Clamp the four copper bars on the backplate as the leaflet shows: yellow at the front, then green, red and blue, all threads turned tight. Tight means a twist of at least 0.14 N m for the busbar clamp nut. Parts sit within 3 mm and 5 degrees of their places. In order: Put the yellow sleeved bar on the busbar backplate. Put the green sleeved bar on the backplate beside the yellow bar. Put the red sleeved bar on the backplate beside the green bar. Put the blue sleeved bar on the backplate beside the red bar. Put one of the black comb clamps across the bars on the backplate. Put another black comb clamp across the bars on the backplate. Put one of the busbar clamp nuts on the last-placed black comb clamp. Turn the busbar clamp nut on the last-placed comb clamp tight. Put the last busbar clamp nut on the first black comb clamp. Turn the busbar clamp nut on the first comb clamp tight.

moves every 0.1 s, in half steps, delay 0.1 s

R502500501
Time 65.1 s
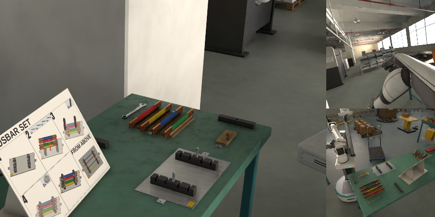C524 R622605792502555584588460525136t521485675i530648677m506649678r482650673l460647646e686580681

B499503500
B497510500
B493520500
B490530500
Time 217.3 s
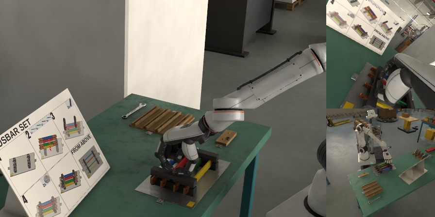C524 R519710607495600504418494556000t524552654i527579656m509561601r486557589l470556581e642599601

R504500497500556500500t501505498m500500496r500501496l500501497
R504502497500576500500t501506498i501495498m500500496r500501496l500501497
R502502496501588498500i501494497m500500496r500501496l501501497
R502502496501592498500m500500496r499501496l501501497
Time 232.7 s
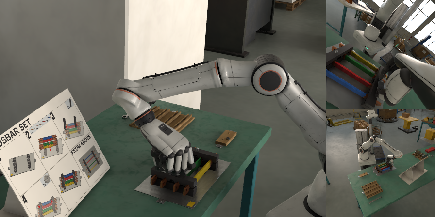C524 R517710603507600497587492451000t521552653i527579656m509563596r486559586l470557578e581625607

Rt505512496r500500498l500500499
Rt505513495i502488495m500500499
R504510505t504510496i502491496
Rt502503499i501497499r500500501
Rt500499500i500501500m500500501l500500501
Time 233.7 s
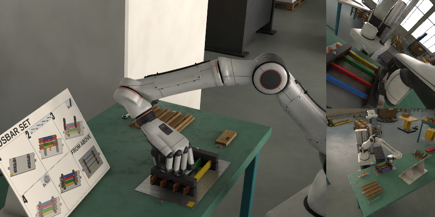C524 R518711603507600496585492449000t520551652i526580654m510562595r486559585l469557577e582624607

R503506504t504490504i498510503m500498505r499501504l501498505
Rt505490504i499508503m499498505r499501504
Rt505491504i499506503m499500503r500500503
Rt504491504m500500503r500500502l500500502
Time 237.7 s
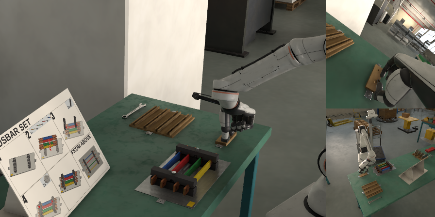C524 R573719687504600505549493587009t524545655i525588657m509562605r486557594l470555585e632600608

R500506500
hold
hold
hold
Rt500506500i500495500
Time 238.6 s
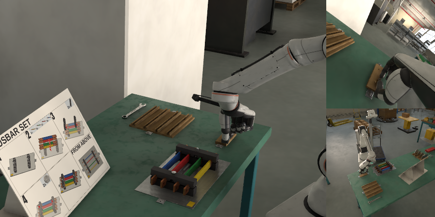C524 R573721687504600505549493587000t524551655i526583657m509561605r486557594l470555585e632600608

Rt500503500i500495500
Rt500499500i500499500
Rt500501499i500497498m500500499r500500499l500500499
Rt501502498i501496497m500500496r500500496l500500496
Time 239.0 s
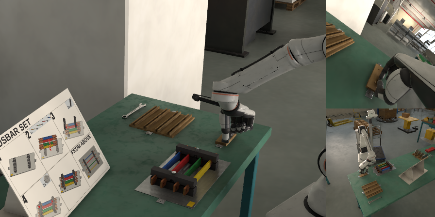C524 R573721687504600505549493587000t524551655i526580657m509561605r486557594l470555585e632600608

Rm500500495l501500496
Rt501504499m500500495r500500496l501501496
Rm500500495r500500496l501501496
Rm500500496r500500496
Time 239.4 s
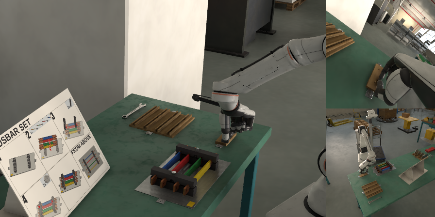C524 R573721687504600505549493587000t525551654i526579656m509562599r486557589l470556580e632600608

Rt500504498m500500496r500501496l500501497
Ri500496499m500500496r500501496l500501497
R502496501
R502488501m500501497r499501497l500501498
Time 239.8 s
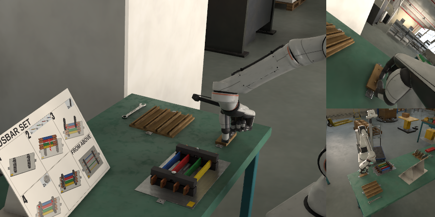C524 R573721687504600505549493587000t524552655i526579657m509562594r486558584l470557576e632600608

R502480501
R503476499m500501499r499502499
R503464499500502500500
R500448500500504500500t500503499i500498499m500500501
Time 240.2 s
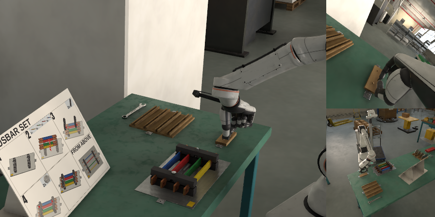C524 R573716687504600505549494587000t524552654i526579657m509563592r486559582l469558574e634600607

R495432493500506500500t500502499m500500503r500500502l501499502
R487418482500506500500
R471430460500506500500t501503498i501496498
R450462434498506499500t501504498
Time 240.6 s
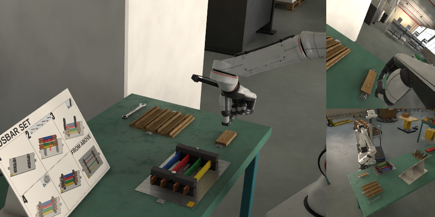C524 R570700684503600506553493585000t524552655i526579657m509563594r486559584l470557576e639599604

R435490417498506499500m500500499r500500499l500501499
R430500413498508499500m500500498r500501498
R433502412498508499500l500501498
R433502412497506501500r500501498
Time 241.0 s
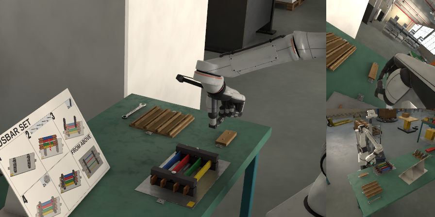C524 R557697666504600506558492581000t524552654i526579657m509563593r486560583l469558575e633600604

R437504416497506501500
R443506423496506500500
R455514439496504500500
R469524459
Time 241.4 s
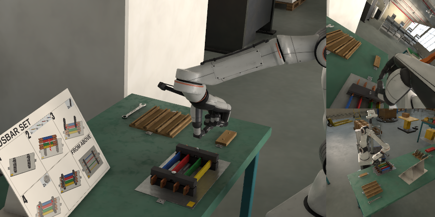C524 R544698649505600506561492579000t524552654i526579657m509563592r486560582l469559574e622602604

R482530477
R494532490
R500524496
R501510498499500502500
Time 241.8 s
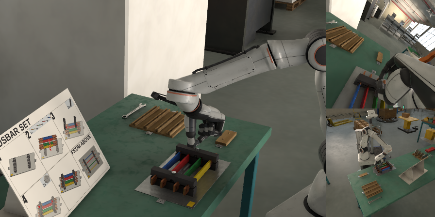C524 R540705644505600505562492578000t524552654i526579657m509563592r486560582l469559574e615604603

hold
R502498501499500502500
hold
hold
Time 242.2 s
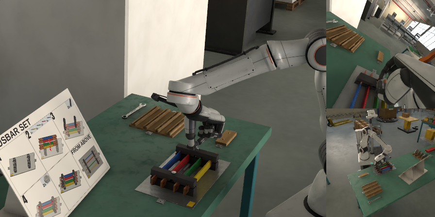C524 R540706644505600505562493579000t524552654i526579657m509563592r486560582l469559574e616604603

hold
R504500500
R504502500
R504504500
R503506499
R502504501
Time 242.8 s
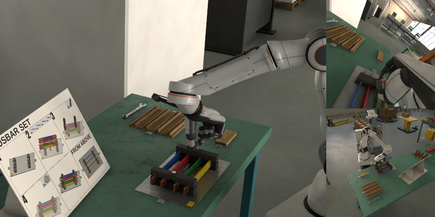C524 R540706644505600505562493578000t524552654i526579657m509563592r486560582l469559574e616604603

R502502501
R504502502
hold
R502500501m500501499
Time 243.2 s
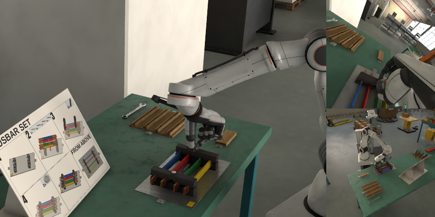C524 R540707644505600505562493578000t525552654i526579657m509563592r486560582l469559574e615604603

R502500501t500503499
Rt500502499i500497498m500500501r500499501l501499501
R502502501m500499503r500499502l501499502
Ri500497499r500499503
Rm500500503l501499502
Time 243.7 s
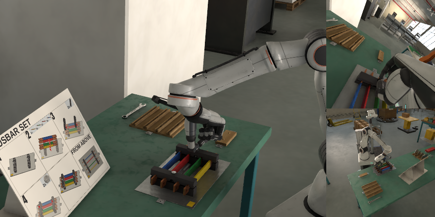C524 R540708644505600505562493579000t524552654i526579657m509562594r486559584l469558576e615604603

Rr500500502
Rt501503499
Rr499500500
Rt501504499i501496498m500500499r500500499l500501499
Rm500500498r500501498l500501498
Rm500500497r500501497
R502500501500502500500i501495498l500501498
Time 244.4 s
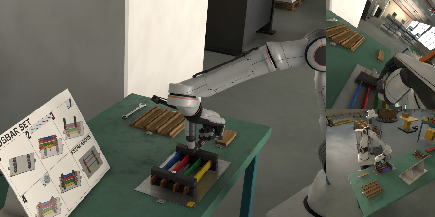C524 R540708644505600505562493579000t524552654i526579657m510563594r486560583l469558575e615604603

R502500501500512500500t501505498m500501497r499501497
R501502498500526500500l500501498
R499502497500544500500m500501497r500501498
R496502498498560499500
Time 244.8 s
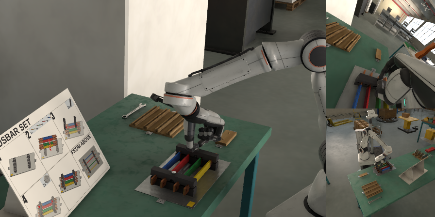C524 R540708644505600505576493565000t525552655i526579657m510564590r485560581l469559573e610606605

R496502500498584499500
R494504499500606500500
R495504502500612500500
R496504503497614501500
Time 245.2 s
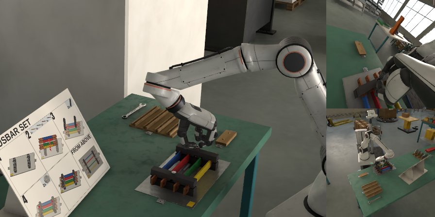C524 R539708643507600502599493507000t525553654i526580657m510564589r486561580l469559573e599612610

R498504504497608501500
R500504504497600501500
R501504503496584503500
R503504504498566504500
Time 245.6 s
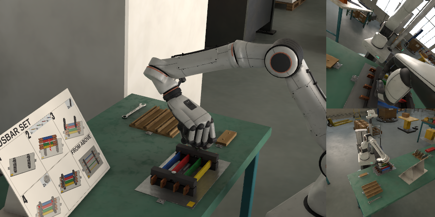C524 R538708643507600496575492435000t525552654i526579657m510564589r486561580l469559573e595617622

R504502502499538502500
R504502500499514502500
hold
hold
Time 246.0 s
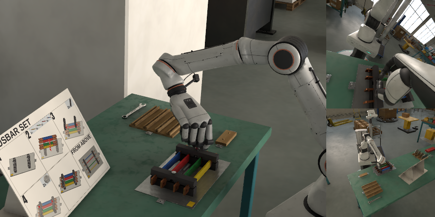C524 R538708643505600494557492418000t524551654i526579657m510564589r486561580l469559573e598615625

hold
R504502500499496502500t500503499i500498499
R506502501499492502500t500499500i500499500
R506500501500486500500i500501500
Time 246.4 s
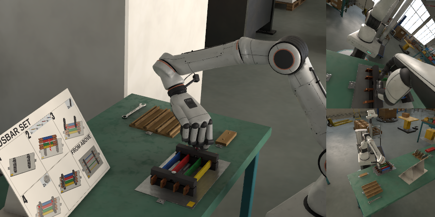C524 R538708643505600494560492420000t524551655i526579657m510564589r486561580l469559573e598615624

R504498500500478500500t500498500i500502500
R502496501500460500500t500498500i500503500
R503496499500440500500t500497500i499505500m500499502r500499502l500499502
R504498497501416498500t500499500m500499508r500498506l501498505
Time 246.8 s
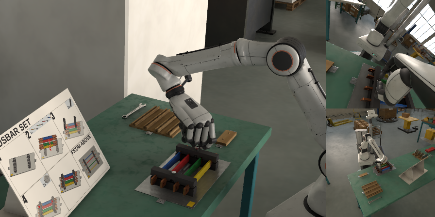C524 R538707643505600495577493436002t524549655i526581657m510564589r486561580l469559573e597616623

R504498497503394499500m499497510r500498505l501498504
R504498497503386499500m499498510r500496506l502497505
R505496498503386499500m500500503r500497505l501497504
R507496499503386499500m500500503l501498504
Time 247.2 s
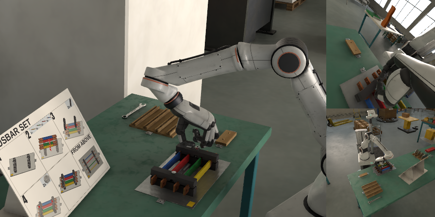C524 R539708643506600499599494510003t524548655i525585657m509561600r486557587l470555579e597614613

R507496499503386499500t501501500m500500503r500500503
R506496501503384499500m500500503r500500502l501500502
R505496503503386499500m500501503r500501502l500501502
R505496503502392501500r500501502
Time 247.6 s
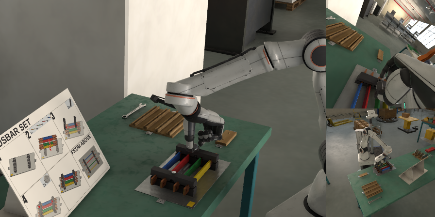C524 R540708645505600505546494589003t525549655i525585657m509561603r486556592l470554583e620602603

R505498503501398503500m500501502r500501502l500501502
R505498503501402503500
R504496502500408504500
R503496504500420504500
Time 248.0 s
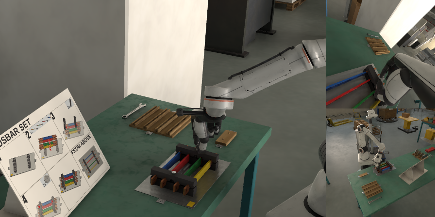C524 R540708645502600506481495598003t525549655i525585657m509562605r486557594l470555585e640599601

R502498505500432504500
R501500503500456504500
R502498501
R502496501501498503500
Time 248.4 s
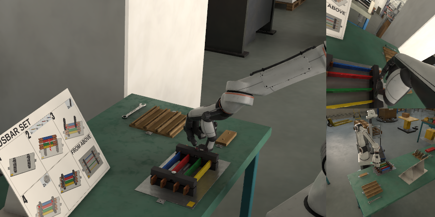C524 R540708646498600505442495581003t525549655i525585657m509562605r486557594l470555585e655600598

hold
Rt500501500i500499500
R500502500t500505500i501495500
hold
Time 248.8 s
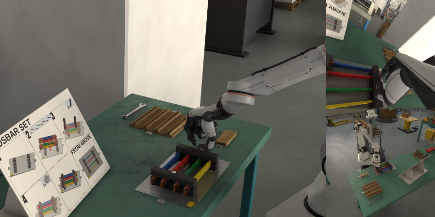C524 R540708646497600505442494582001t525550655i526584657m509562605r486557594l470555585e655600598

R502502501i501495500
Rt500499500i500495500
R501502503t500500499i500499499
R502502501500502500500t500502498i500497498m500500499r500500499l500500499
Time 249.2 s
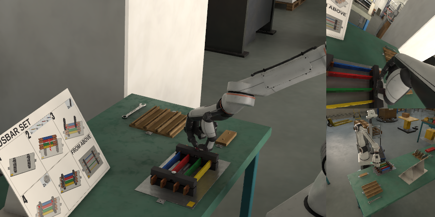C524 R540708646497600505442494582000t524551655i526579657m509562605r486557594l470555585e655600598

R502502501500504500500t500504498m500500496r500500496l501501496
R502500501500506500500i500497499m500499495
R503500499500516500500t500505499m500500495r500500496l501501496
R503502499500532500500t501505498i501496498m500500495r500500496l500500497
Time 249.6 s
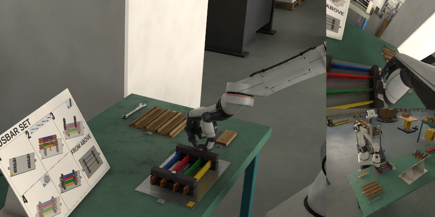C524 R540708646497600505448494585000t524552655i526579657m509562600r486557590l470556581e654600599

R504502497500552500500t501505498i501495498m500500496r500500496l500501497
R502502496498570499500t501506497m500500496r500501496l500501497
R500502496499584497500i501494497m500500496r500501496l501501497
R500502496499594497500m500500496r499501496l500501497
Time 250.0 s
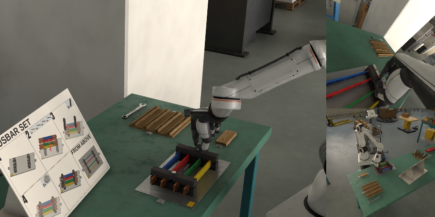C524 R540708645499600506496494600000t524552654i526580657m509562595r486558585l470557576e639599601

R498502495499602497500m500500496r499501496l500501497
R497502496499610497500
R497502496499614497500m500501497r500502498l500501498
R496502498498614499500
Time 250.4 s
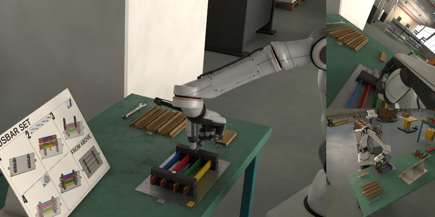C524 R540708644504600505571493571000t524552654i526580657m510562590r486559581l469559573e612605604

R496502500498616499500
R495502502496616498500m500501499r499502499
R496504503496614500500
R498504504497616501500
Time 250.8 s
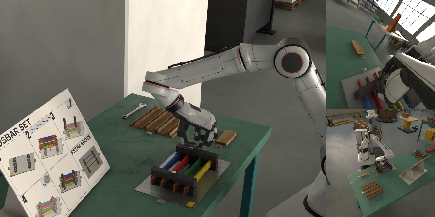C524 R539708643507600500599493490000t524552654i526580657m509564589r485561580l469559573e596614614

R500502504497606501500
R501502503497586501500
R504502502499568502500
R504502502498554504500
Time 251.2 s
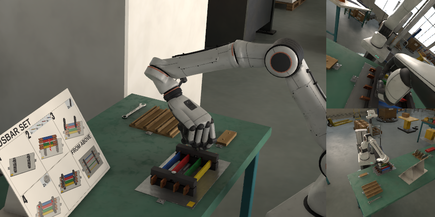C524 R538708643507600496571492430000t524552654i526579656m509564589r485561580l469559573e596616623

R504502502498538504500
R504500500499518502500
hold
hold
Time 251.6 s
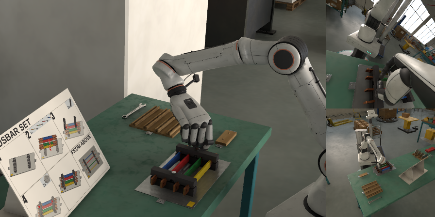C524 R538708643506600495558492419000t524551654i526579656m509564589r485561580l469559573e598615625

R504500500499498502500t501505499i500496498
R504500500499494502500t500502499i500498499
R504500500499486502500t500499500i500501500
R504498500499476502500
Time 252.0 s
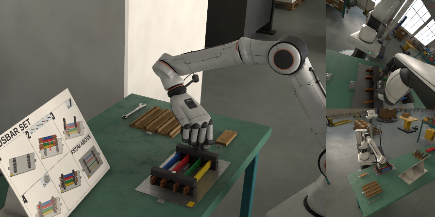C524 R538708643505600495560492421000t524551654i526579656m509564589r485561580l469559573e598615624

R504496502500460500500t500498500i500503500
R502496501500440500500t500497500i500503500
R501498498500416500500t500498500i499504500m500499506r500497504l501498503
R504498497501396498500t501500500m500499508r501496505l501496505
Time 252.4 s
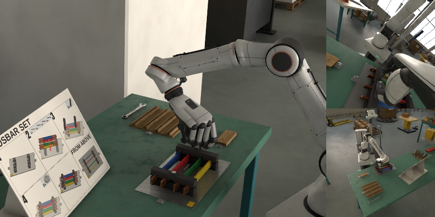C524 R539708644506600496585493448003t523549654i526582656m509564589r485561580l469559573e596616622

R504498497503386499500m499501510r500498509l501497508
R505496498503384499500m499499505r500499506l500500505
R507496499503384499500m500500503l501500503
R506496501503384499500m500500503r500500503l501500502
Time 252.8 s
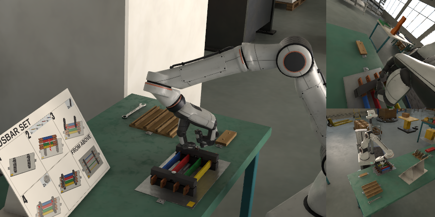C524 R539708644506600501595494531003t524549654i525585657m509562599r486557589l469556580e599612611

R506496501503386499500m500500503r500500503l501499504
R506496501502386501500m500500503r500500503l500500503
R505496503502390501500m500500503r500500503l500500502
R504496502501398503500m500500503
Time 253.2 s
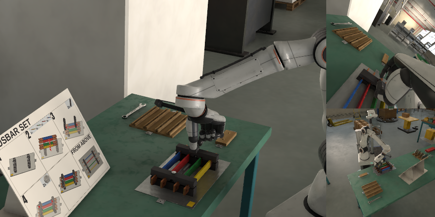C524 R540708645504600505536494593003t524549654i525585657m509562602r486557592l469555584e620602603

R504498502501404503500m500500503
R503498504501408503500
R503498504500418504500
R503498504500432504500
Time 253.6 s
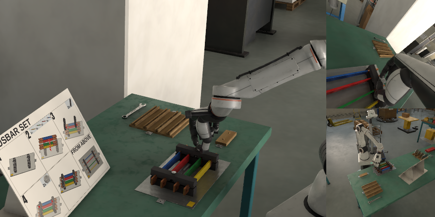C524 R540708646500600505459495591003t524549654i525585657m509562605r486557594l469555584e650600600

R501498503500458504500
R501496503501484503500
R502498501501498503500
hold
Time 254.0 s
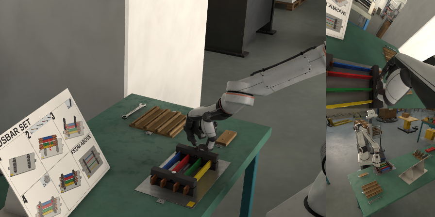C524 R540708646498600505442494582003t524549654i525585657m509562605r486557594l469555584e655600599

Ri500499500
Rt500504500i501495500
R500502500
Rt500504500i501495500
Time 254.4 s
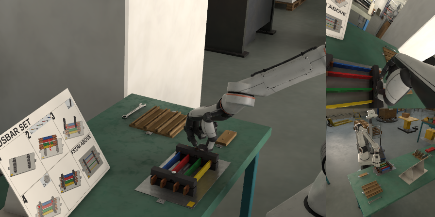C524 R540709646497600505443494582000t524552654i526581657m509562605r486557594l469555584e655600598

Rt500499500i500495500
Ri500499499
Rt500502499i500497498m500500498r500500498l501500498
R502502501498504499500t501503499m500499495r500500496l501501496
R502500501500506500500t501504499r500500496
